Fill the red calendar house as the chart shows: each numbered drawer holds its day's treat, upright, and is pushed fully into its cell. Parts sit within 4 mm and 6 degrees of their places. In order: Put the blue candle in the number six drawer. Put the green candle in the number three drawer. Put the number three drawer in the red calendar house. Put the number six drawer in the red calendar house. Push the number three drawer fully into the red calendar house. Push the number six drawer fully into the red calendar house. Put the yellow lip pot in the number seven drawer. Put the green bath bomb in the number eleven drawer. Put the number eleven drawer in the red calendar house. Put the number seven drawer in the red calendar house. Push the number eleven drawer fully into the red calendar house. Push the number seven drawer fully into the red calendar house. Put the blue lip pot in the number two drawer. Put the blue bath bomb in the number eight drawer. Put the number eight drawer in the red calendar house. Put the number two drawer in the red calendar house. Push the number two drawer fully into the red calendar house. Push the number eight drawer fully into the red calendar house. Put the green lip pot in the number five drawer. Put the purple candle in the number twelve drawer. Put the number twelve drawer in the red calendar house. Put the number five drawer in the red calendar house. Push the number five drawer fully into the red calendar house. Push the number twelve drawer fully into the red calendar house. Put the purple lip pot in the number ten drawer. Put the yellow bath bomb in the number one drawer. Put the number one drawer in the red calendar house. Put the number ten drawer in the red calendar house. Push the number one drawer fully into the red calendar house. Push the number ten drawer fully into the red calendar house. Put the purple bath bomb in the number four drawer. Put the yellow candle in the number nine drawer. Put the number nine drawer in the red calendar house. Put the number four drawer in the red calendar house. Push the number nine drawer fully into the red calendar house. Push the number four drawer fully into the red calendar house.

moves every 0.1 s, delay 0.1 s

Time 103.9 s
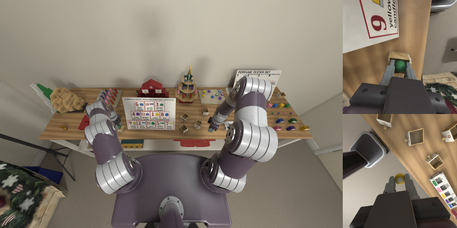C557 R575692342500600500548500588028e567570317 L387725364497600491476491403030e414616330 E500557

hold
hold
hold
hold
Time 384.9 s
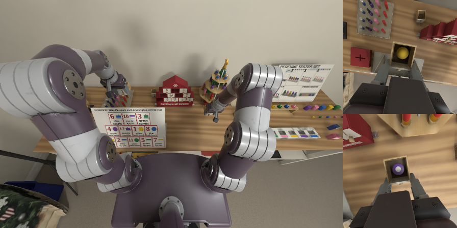C557 R570672364500597526600500500052e561556314 L434618364500597526600500500052e450536287 E500557

L512506501
L526512503500501500500
L534515504500502500500
L536516504
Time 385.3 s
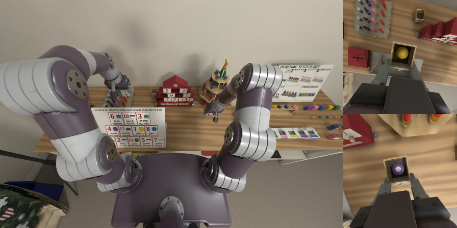C557 R571672364500597526600500500052e562556314 L440621365500597526600500499052e452537288 E500557

L536516504501502500500
L536517504
L536517504500502499500
L535516504
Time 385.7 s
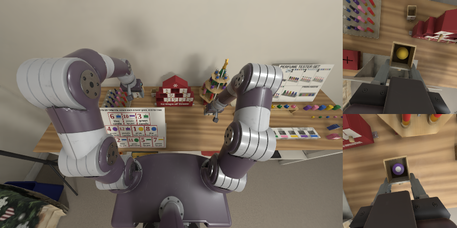C557 R570672364500597526600500500052e562556314 L455628367500597526600501497052e455538292 E500557

L536516505500502499500
L536516505
L536517504
L536517504501502500500
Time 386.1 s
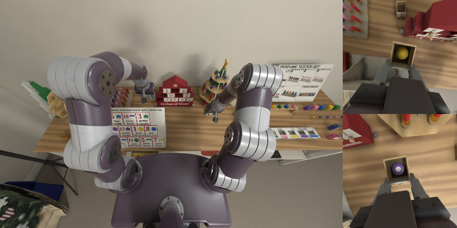C557 R570672364500597526600500500052e562556314 L469636370501597525600500495052e461541298 E500557

L536516505
L535516505500502499500
L536517505
L536517505501502499500
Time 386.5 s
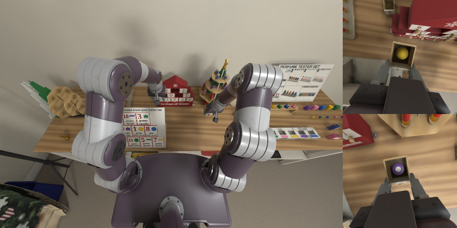C557 R570672364500597526600500500052e562556314 L484643372501597525600501493052e468546304 E500557

L536516505
L535516504501502499500
L536516505
L536517505500502500500
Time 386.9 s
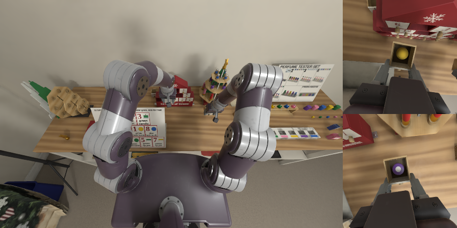C557 R570672364500597526600500500052e562556314 L499650375502597525600500491052e476552309 E500557

L533519505500502500500
L529520505501502499500
L518519508501502499500
L506517510
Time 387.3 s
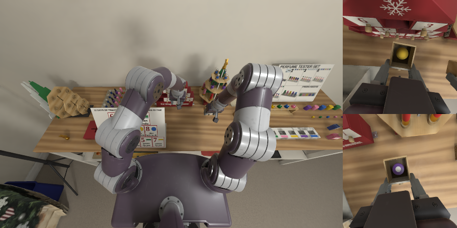C557 R570672363500597526600500500052e561556314 L513658377502597525599501488052e485560314 E500557

L499510508
L499503503
L499499499
hold
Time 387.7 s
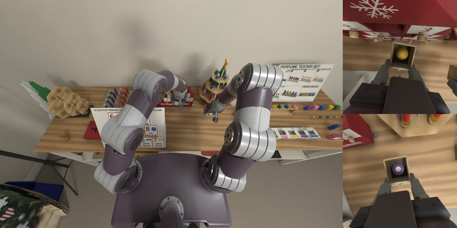C557 R570672363500597526600500500052e561556313 L515663380503597525599500487052e487565317 E500557

hold
hold
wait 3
L498499500
hold
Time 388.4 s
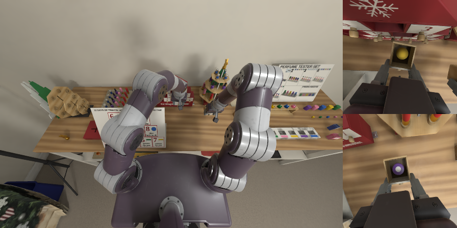C557 R570672363500597526600500500052e561556314 L515663380503597525599500487052e487565317 E500557

hold
hold
L499500499503500499500
L499500498506500498500
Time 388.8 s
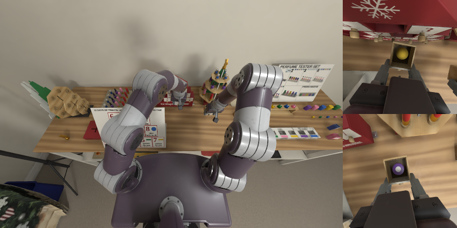C557 R570672363500597526600500500052e561556314 L515663380503597525599500487052e486565318 E500557

L499500498508500498500
L498501497508500498500
L498501498509500498500
L498501498508500498500
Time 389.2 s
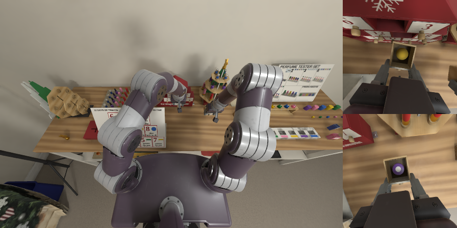C557 R570672364500597526600500500052e561556314 L515664380506594535599499487052e486563315 E500557

L499501498508500498500
L499501498507500498500
L500500498505500498500
L500499499501500499500
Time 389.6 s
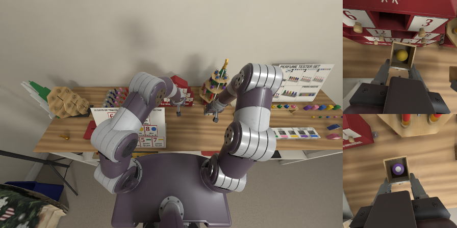C557 R570672364500597526600500500052e561556314 L515665380508589545599497487052e485563312 E500557

L499498499497500501500
L499498500495500502500
L499497500494500502500
L499497500493500502500
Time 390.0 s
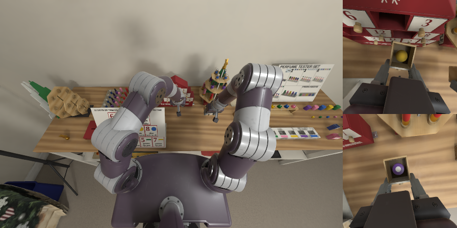C557 R570672364500597526600500500052e561556314 L515665380508590543599498487052e486563313 E500557

L499497500493500502500
L500497500493500501500
L500497500493500501500
L500497499493500502500
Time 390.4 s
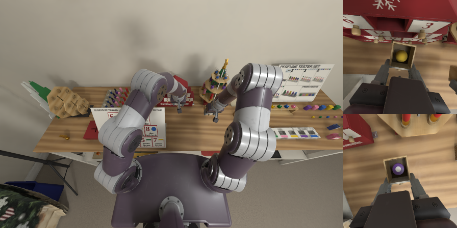C557 R570672364500597526600500500052e561556314 L515664380505594534599499487052e486563316 E500557

hold
hold
L499499499
hold
hold
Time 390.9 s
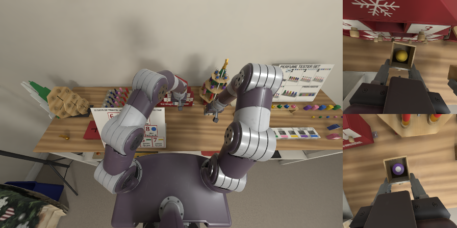C557 R570672363500597526600500500052e561556314 L515663380503596528599500487052e486564317 E500557

L499500502504500499500
L499501504507500499500
L499501504508500499500
L499501504507500499500
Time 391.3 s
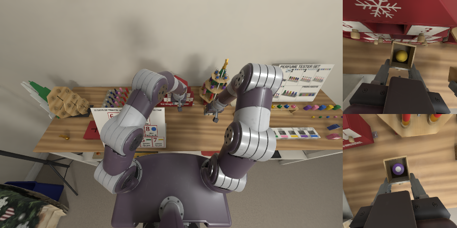C557 R570672363500597526600500500052e561556314 L515664382504594533599500487052e486564317 E500557

L499500506505500499500
L499499507
L499499505
hold
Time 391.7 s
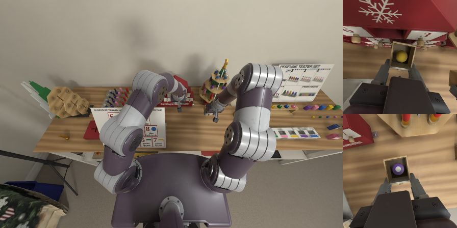C557 R570672364500597526600500500052e561556314 L515664384505592539599500487052e486564317 E500557

L498501499
L496502499499499500500
L496502501498497500500
L499499502496495500500
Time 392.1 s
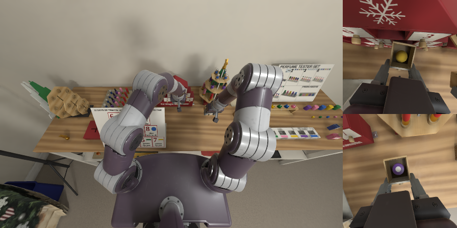C557 R570672364500597526600500500052e561556314 L514665385505593538599500488052e486565318 E500557

L501497504494493501500
L502496506494492501500
L502496507495493500500
L502495505496494500500
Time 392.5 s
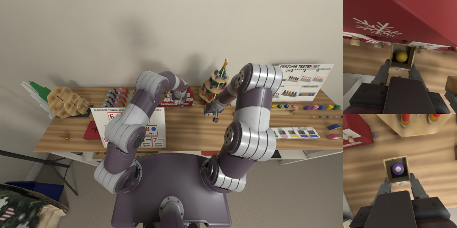C557 R570672364500597526600500500052e561556314 L515664387501595530600500497052e487567320 E500557

L501496503
hold
hold
hold
L500498504
